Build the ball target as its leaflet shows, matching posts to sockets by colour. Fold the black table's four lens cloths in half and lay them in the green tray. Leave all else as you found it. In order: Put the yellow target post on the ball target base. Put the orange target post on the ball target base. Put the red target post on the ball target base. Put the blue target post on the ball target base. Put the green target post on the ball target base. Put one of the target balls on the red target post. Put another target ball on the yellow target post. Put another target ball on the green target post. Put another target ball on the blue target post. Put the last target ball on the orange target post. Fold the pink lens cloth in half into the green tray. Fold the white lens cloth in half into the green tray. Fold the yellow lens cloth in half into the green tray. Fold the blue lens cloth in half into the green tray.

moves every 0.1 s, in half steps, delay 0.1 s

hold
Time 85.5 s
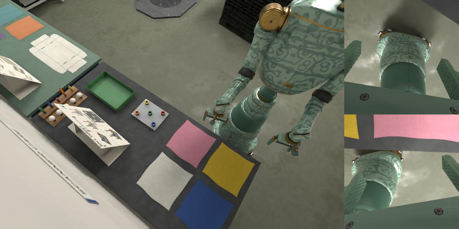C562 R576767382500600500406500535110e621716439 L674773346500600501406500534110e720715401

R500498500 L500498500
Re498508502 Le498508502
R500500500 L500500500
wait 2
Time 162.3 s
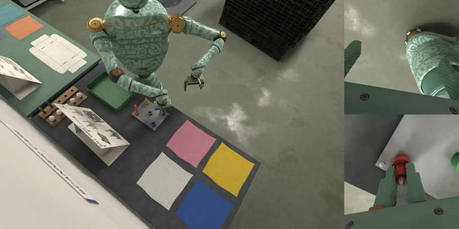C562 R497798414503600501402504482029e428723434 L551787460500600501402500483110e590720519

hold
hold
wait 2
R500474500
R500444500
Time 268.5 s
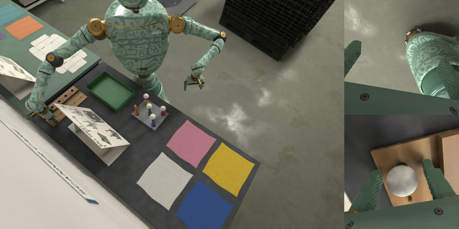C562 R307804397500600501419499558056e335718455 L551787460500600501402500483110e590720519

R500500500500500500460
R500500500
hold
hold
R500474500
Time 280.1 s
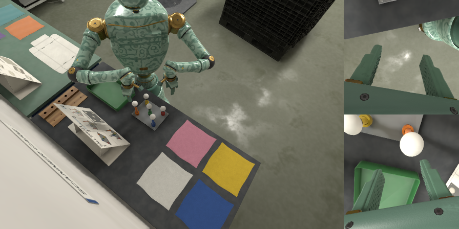C562 R446760420500600500490500400049e375717427 L505762435501600500456500590056e565728468

R497498508500470498500 L461490481500532500500
R497498506500472498500 L464492484500528500500
R497498506500478500500 L472494487498522500500
R497498504500484500500 L481496491500516500500
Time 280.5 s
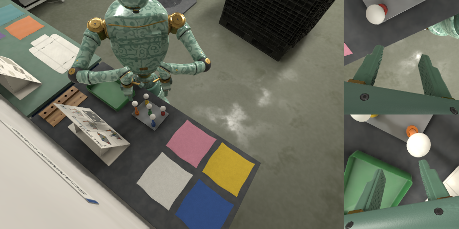C562 R445760421501600500512500401049e374718428 L497760431500600500478500598052e558727462

R499500504500492500500 L491498496
L496498499500502502497
hold
R500498500
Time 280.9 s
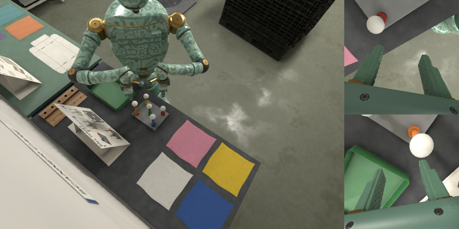C562 R445760422501600500517500401049e374718428 L496760430500600500483500599049e557727461

hold
hold
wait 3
B501503497
B502509494
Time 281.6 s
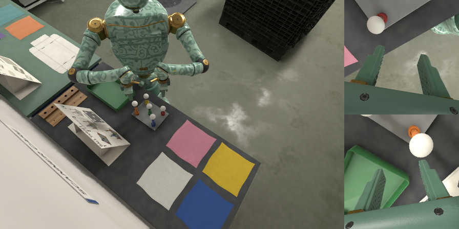C562 R445760422501600500517500401049e374718428 L496760430500600500483500598049e557727461

B504515489
B506521485
B509528481
L500500500 B510534476
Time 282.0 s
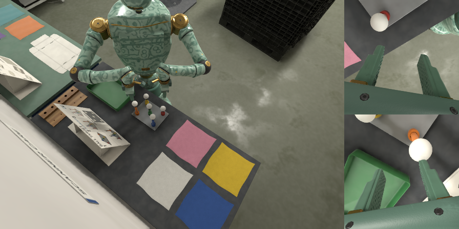C562 R449760421501600500513500401049e379718430 L500760428500600500486500599049e563727456

B512540472
B514545469
B516550465
B517555462
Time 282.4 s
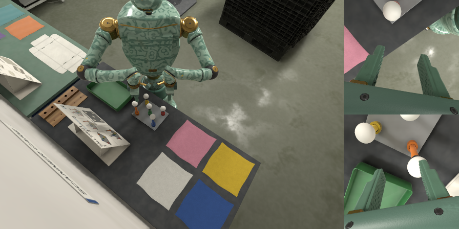C562 R458760419501600500505500400049e390718435 L509760422500600500495500600049e576727443

B518559459
B520562456
B521565454
B522568452
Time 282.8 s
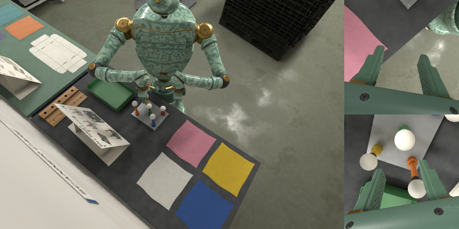C562 R469760416501600500494500400049e401718438 L521760413500600500505500600049e587727430

B522570451
B523571450
B523572450
B523572450
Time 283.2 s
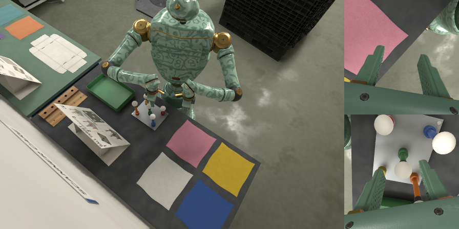C562 R486760409501600500478500402049e425718442 L536760398500600500521500598049e606727400

B523572450
B523571450
B523569451
B522567453
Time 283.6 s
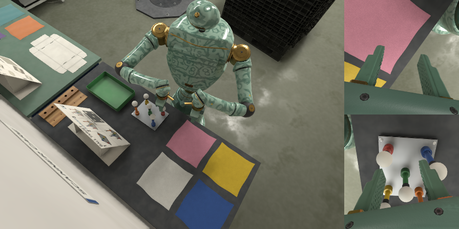C562 R498760401501600500466500406049e439718442 L547760384500600500534500594049e615727380

B520564455
B519561457
B518557460
B517553463
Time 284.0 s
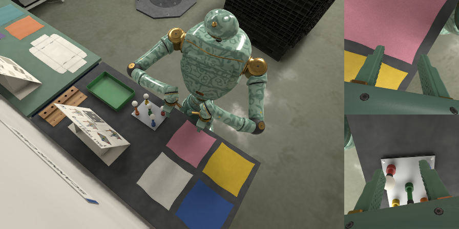C562 R510760392501600500454500411049e457718440 L555760368500600500546500589049e623727356

B515548466
B513543470
B511538474
B509532478
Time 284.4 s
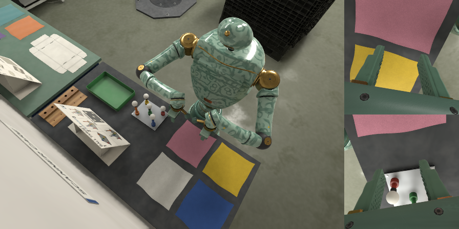C562 R518760382501600500444500417049e472718436 L561760354500600500555500583049e627727333

B508526482
B506520487
B504513491
B502506495
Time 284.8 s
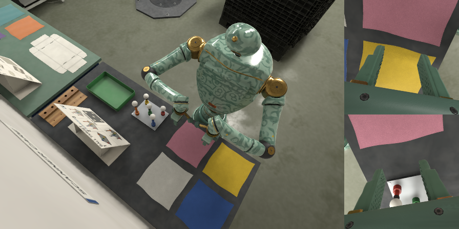C562 R521760378501600500440500420049e477718434 L563760347500600501559500581049e628727324

hold
hold
hold
hold
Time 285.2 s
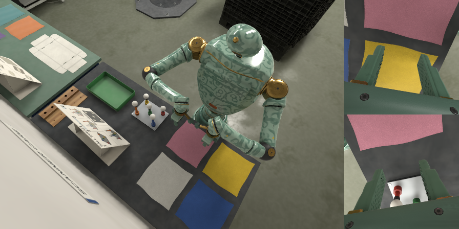C562 R521760378501600500440500420049e477718434 L563760347500600500560500580049e627727324

R504518501 L504518501e506508503
R506540501 L508540503e515520507
R508560499500498500500 L510562502
R511572498 L512572502500498500500
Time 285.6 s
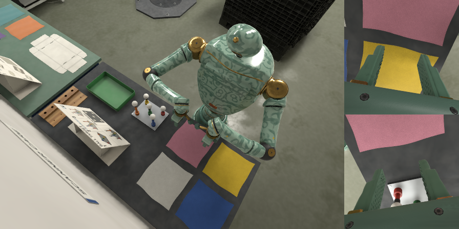C562 R522765378501600500440500420049e479724435 L564765347500600500560500580049e630732325

R511578498500498500500 L514578502
R511578498 L514578502e526566537
R509572497500498502500 L512572502e524562539
R509564497 L509564504e522552536
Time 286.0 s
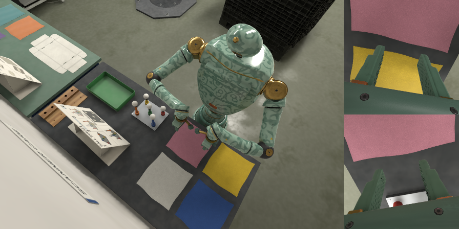C562 R524782377501600500441501419049e484735436 L566782348500600501559499581049e635745333

R508550499 L508550501
R506536501 L508536501
R504518501498498500500 L504518501498498502500
hold
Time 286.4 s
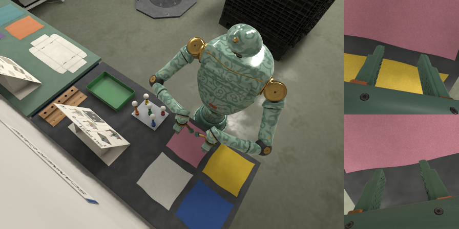C562 R525791377500600501441500419049e486740437 L568791348500600501559499581049e638750337

hold
hold
R500512502 L500512502
R500526502e511520508 L500526502
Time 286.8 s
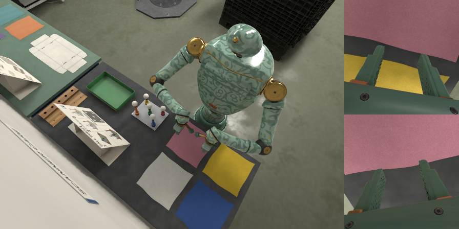C562 R525792377500600500442500419049e487740438 L568792348500600500558500581049e638750337

R498540502e516528511 L500540502
R498544502 L498546500
R498546502 L498546500500502500500
R500542502 L498540502
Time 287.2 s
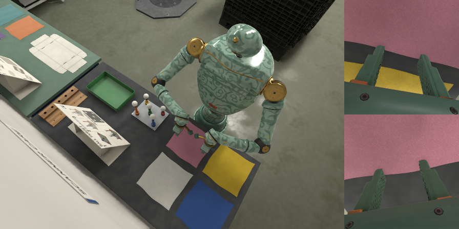C562 R525800377500600500442500419049e490746440 L567801348500600500558500581049e639755342

R500532502500502500500 L500532502
R500522502 L500522500
R500512502 L500512500
hold
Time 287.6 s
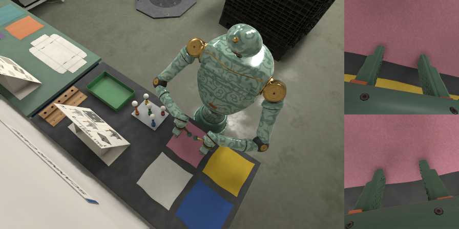C562 R525807377500600500441500419049e492749441 L567807348500600500559500581049e639757344

hold
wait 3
R500502500 L500502502
R500504500 L500504502
R500506500 L500504500
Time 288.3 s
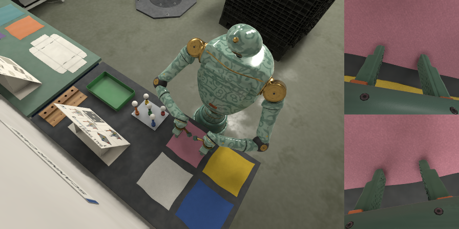C562 R524807377500600500441500419049e492749441 L567807348500600500559500581049e639757344

R502506500 L500504500
R502506500 L500506500
L500506500
L500506500
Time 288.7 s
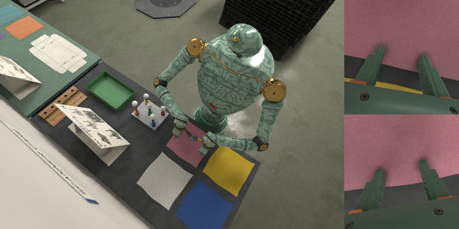C562 R524808377499600500441500419049e492749441 L567809348500600500559500581049e639758345

L500504500
L500502500
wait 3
L500504500
R502504500
hold
R502504500500500498494 L500504500500500500494
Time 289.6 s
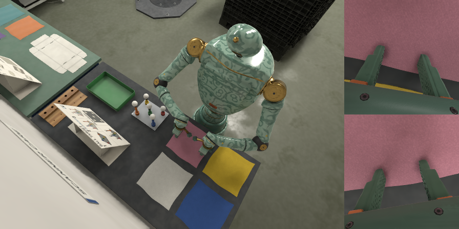C562 R524808377499600500441499419049e492749441 L567809348500600500559500581049e639758345

hold
hold
hold
R502506502502498498494 L500504498500500500494
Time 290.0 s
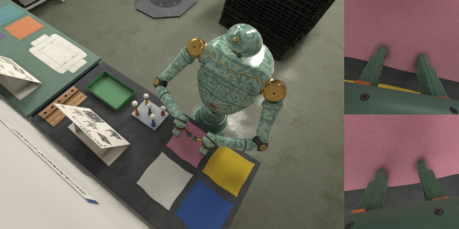C562 R524808377500600500441499419044e492749441 L567809348500600500559499581043e639758345

hold
hold
hold
R502506502500500498494 L500504500500500502494
hold
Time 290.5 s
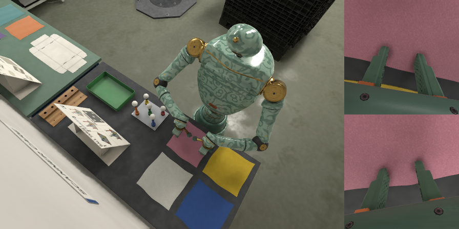C562 R524808377500600500442500419038e492749441 L567809348501600501559499581038e639758345

hold
hold
R502504502502500498494 L500504500498500500494
R502506502
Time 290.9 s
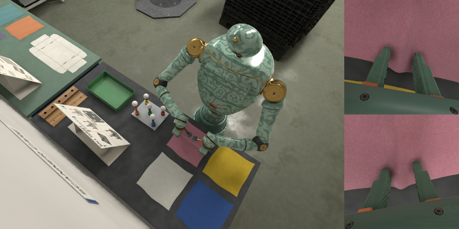C562 R524808377500600500442500419027e492749442 L567809348500600501559500581027e639758345

L500504498500500500500
hold
R502506502500500500494 L500504498500500500494
hold
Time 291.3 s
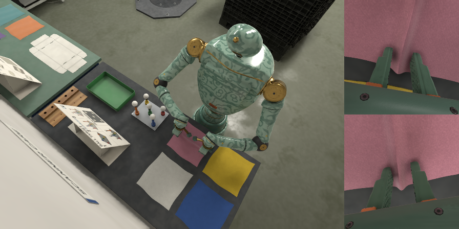C562 R524808377500600499441499419022e492749441 L567809348500600500559499581021e639758345

hold
R502506502502500498500
R502506502502500498494 L500504500500500500494
hold
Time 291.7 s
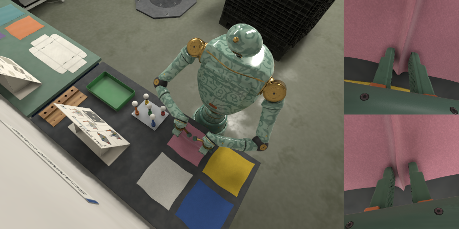C562 R524808377500600500441500419016e492749441 L567809348500600500559499581016e639758345

hold
hold
R504504503500500498494 L500506500500500500494
hold
R502506502 L502504500
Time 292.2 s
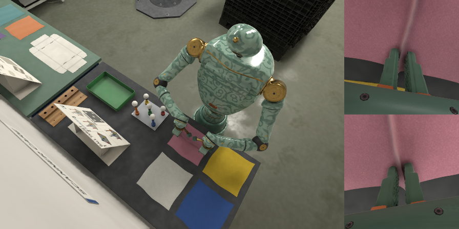C562 R524808377500600500441500419010e492749441 L567809348501600500559499581010e639758345

hold
R502506502502500500497 L500504500500500502497
hold
L500504500500500500500
hold
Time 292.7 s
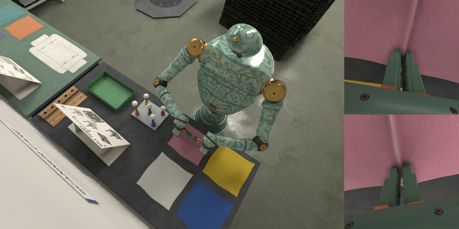C562 R524808377500600500441500419006e492749441 L567809348500600500559500581005e639758345

L500506500500500500495
hold
R502504502 L502504500
hold
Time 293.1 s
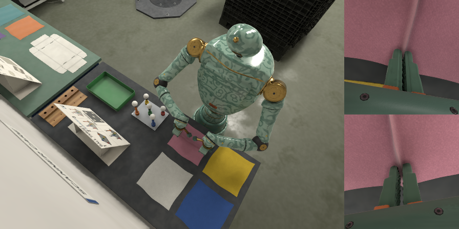C562 R524808377500600500441500419006e492749441 L567809348500600500559500581002e639758345

R500506502500500498495
hold
hold
L500506500
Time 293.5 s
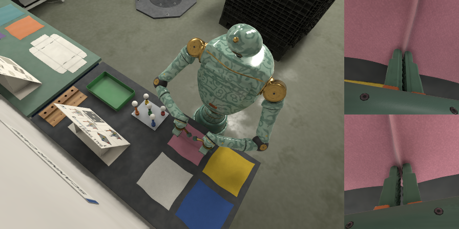C562 R524808377500600500441500419006e492749442 L567809348500600500559500581002e639758345

hold
hold
R500506500 L502504500
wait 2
R500504500
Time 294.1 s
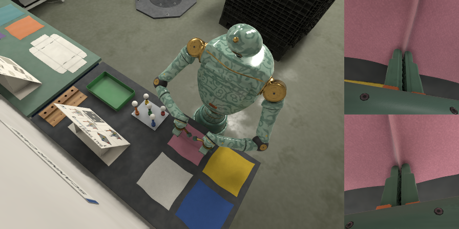C562 R524808377500600500441500419002e492749441 L567809348500600500559500581002e639758345

L500506500
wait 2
R500490500 L502490500
R500472500 L502474500
R500454500 L500454500
R500444502 L500444500
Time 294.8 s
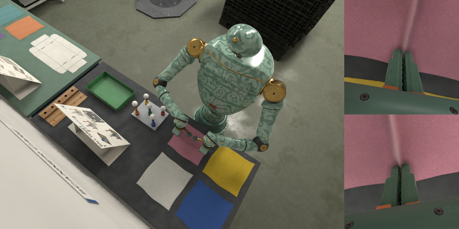C562 R524804377500600500441500419002e490747441 L567806348500600500559500581002e639756343

R500438502 L502440500
R500438500 L502440500
R500440500 L502438500
R498440500502500500500 L500438500
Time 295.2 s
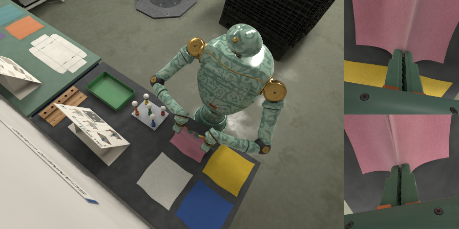C562 R524793377500600500441500419002e487741439 L567795348500600500559500581002e638752338

R498440500 L498440500
R496442497 L497442495e484462473
R492446490 L494444491e484462475
R489450484 L491448484e482462476
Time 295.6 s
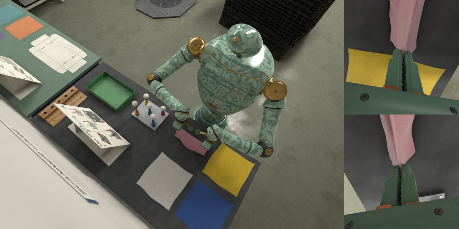C562 R524779376500600500441500419002e482731435 L567781347500600500559500581002e634741330

R484454475 L484452477
R479456470 L479458470
R474462465e502478480 L474462465
R470466460 L472466461
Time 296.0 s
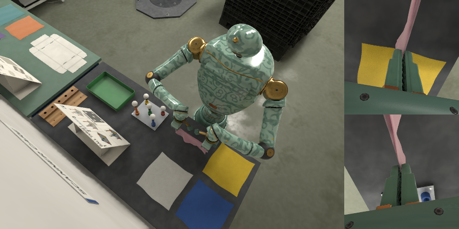C562 R521770372501600500441501419002e481726431 L564772343500600500559500581002e631735327

R469472458 L471470458
R469476456 L469476456
R468484454 L468482454e471492503
R466488453 L466488453e468498507
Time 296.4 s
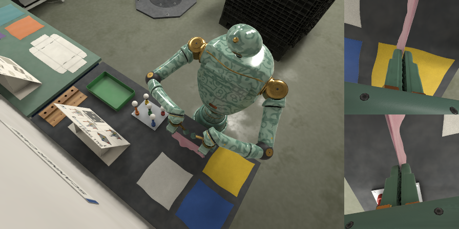C562 R515764363501600501441501419002e483722427 L557766334500600501559499581002e626730325

R466492451 L466492453e466498508
R464494451 L466494451e466496510
R467496456 L470494454e466496510
R472496461498500502500 L472494461e468496511
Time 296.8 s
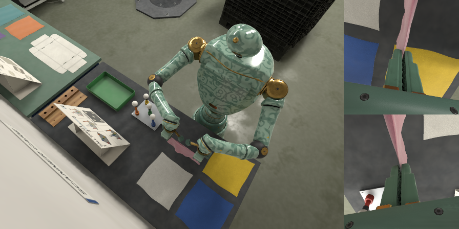C562 R507762353501600501441502419002e486720421 L550764324500600501559499581002e619729327

R477496468 L477496468e472498509
R484496477 L484496477
R492498488 L492498488
hold
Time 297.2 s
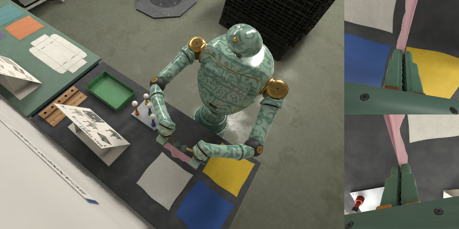C562 R502762346501600501442501419002e490719416 L545763317500600501559499581002e613728329

hold
hold
hold
hold
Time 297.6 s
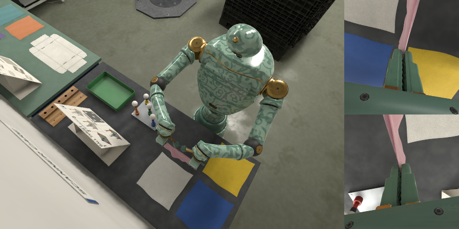C562 R502762346500600500442500419002e490719416 L544763317500600500559500581002e613728329

hold
hold
hold
B500499500
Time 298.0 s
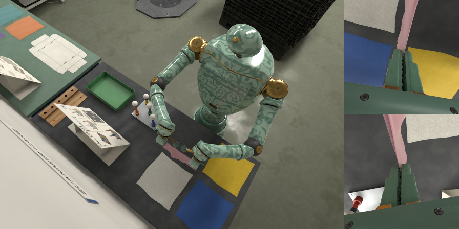C562 R502762346500600500441500419002e490719416 L544763317500600500559500581002e613728329

B500495500
B500489500
B500483500
B501478500
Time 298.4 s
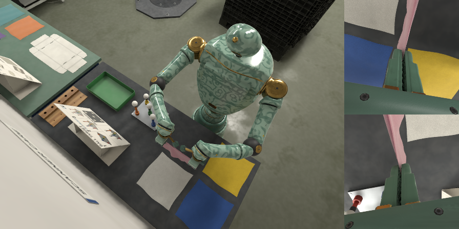C562 R500762347500600500441500419002e487719418 L542763318500600500559500581002e609728331

B501473500
B500468500
B500463500
B501458501
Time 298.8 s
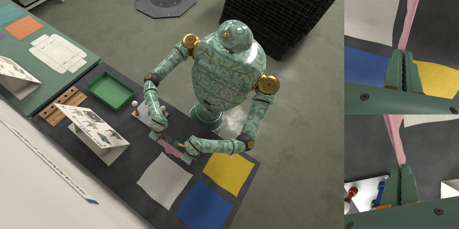C562 R490762354500600500441501419002e476719426 L532763325500600500559500581002e599728339

B501454501
B501450500
B501446500
B501443501
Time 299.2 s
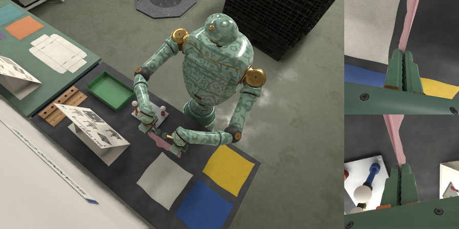C562 R474762366500600500442500419002e459719438 L516763337500600500559500581002e582728351

B501440501
B501438500
B501436500
B501434500
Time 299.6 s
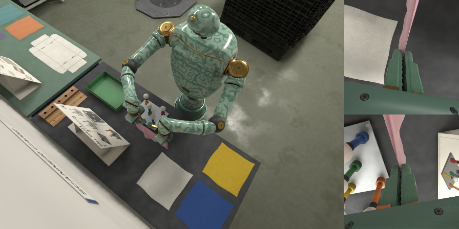C562 R456762378500600500442500419002e444719449 L499763350500600500559500581002e567728362

B501432501
B501432501
B501431501
L502500500 B501431500
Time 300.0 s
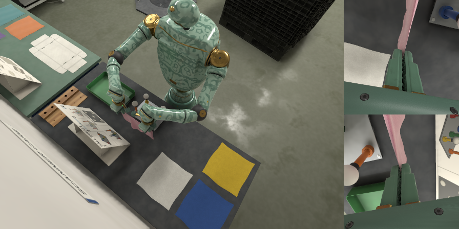C562 R430762397500600500442500419002e415719469 L473763368500600500559500581002e538728383

B501432500
B501433500
B501434501
B501436501
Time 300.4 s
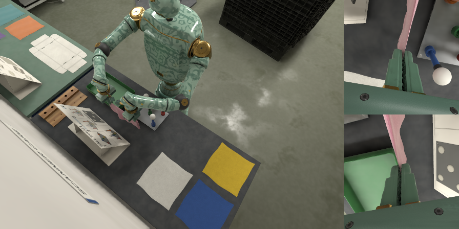C562 R410762412500600500442500419002e398719482 L453763383500600500558500581002e521728395

B501439501
B501442500
B501445500
B501448500
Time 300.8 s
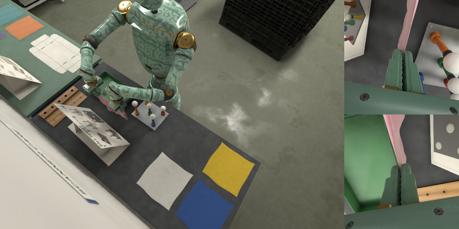C562 R389762426501600500442500418002e377719497 L432763398500600500558500581002e500728410

B501451501
B500455501
B500460500
B501465500
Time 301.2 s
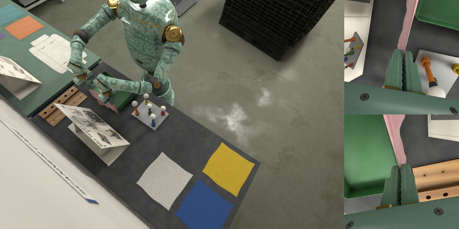C562 R372762438501600500442500418002e360719508 L415763410500600500558500581002e484728423

B501470500
B500474500
B500480500
B500485500
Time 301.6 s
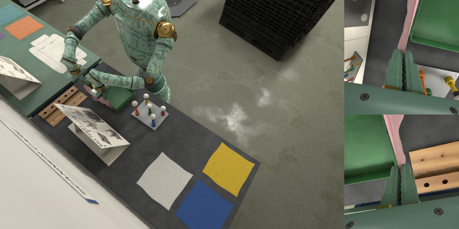C562 R361762446501600500442501418002e349719516 L404763417500600500558500581002e473728430

B500491500
hold
hold
hold
